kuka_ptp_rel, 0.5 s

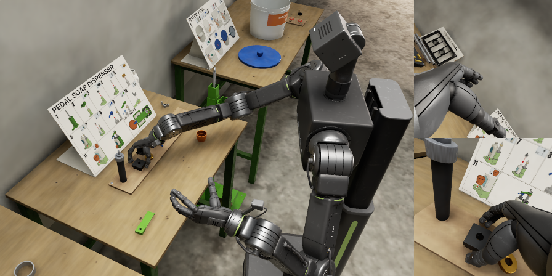R joints 53 8 -51 63 19 -61 69, 685 -17 883, 12 35 -93, 95 -30 1, 55, tips 12 6 105, 20 73 106, 5 74 105, -8 34 55, -17 33 50. L joints -2 31 48 130 85 -54 70, 429 367 1221, 55 -82 16, -83 -56 -6, 81, tips 13 10 103, 18 -89 104, 3 -89 105, -11 -90 102, -24 -88 86. Torso joints 738. Base. Camera 349 979 1934, 6 -74 -67, -99 -11 3

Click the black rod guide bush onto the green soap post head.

R: PTP_REL {A1 0.00, A2 -0.03, A3 0.03, A4 -0.05, A5 -0.01, A6 0.03, A7 -0.02}
R: GRIP(41.9)
R: SET_thumb({thumb_x 0.0, thumb_y 7.1, thumb_z 0.0})
R: SET_index({index_x -0.1, index_y -6.2, index_z 0.0})
R: SET_middle({middle_x -0.3, middle_y -8.7, middle_z 0.0})
